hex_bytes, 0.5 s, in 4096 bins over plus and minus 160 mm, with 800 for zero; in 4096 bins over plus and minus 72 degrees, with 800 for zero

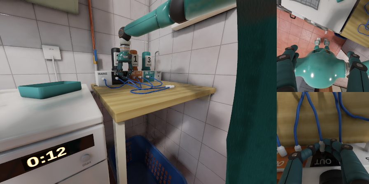R -83 44 589, -4 100 7, -86 1 -52, 8, tips 0 -15 144, 12 8 146, -12 11 146. L -165 -311 37, 0 100 0, 60 0 80, 126, tips 0 75 145, 12 -74 147, -12 -74 147. Base. Camera 948, 0 24 97, 100 0 0

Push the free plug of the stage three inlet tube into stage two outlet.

75D80980D800800800FFF8008008008008008008008008008008008008008008000008008008008008008008008008007FD8027FF
